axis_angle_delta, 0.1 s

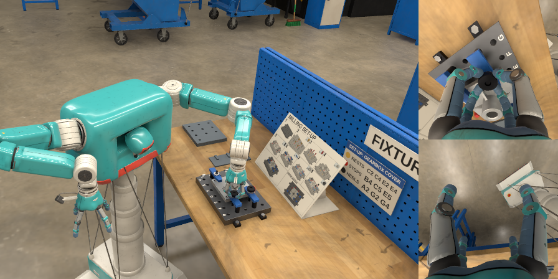R 289 -360 166, -1 0 -100, -17 98 0, 126, tips 0 -73 123, 72 0 123, 0 72 123, -72 0 123. L 508 153 95, 0 -1 -100, -24 -97 1, 27, tips 0 19 123, 21 0 122, 0 -21 122, -20 0 122. Base. Camera 1128 -865 1079, -51 68 -53, 77 63 6

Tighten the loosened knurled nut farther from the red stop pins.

right position: 0.0 0.0 0.0; thumb: 0.0 0.0 0.0; index: 0.0 0.0 0.0; middle: 0.0 0.0 0.0; ring: 0.0 0.0 0.0
left position: 0.0 0.1 0.0; rotation: 0.00 0.00 -1.00 18.0; gripper: 1.2; thumb: 0.0 -2.3 -1.4; index: -3.0 0.0 -1.9; middle: 0.0 3.0 -1.9; ring: 3.1 0.0 -2.0
base: 0.0 0.0 0.0
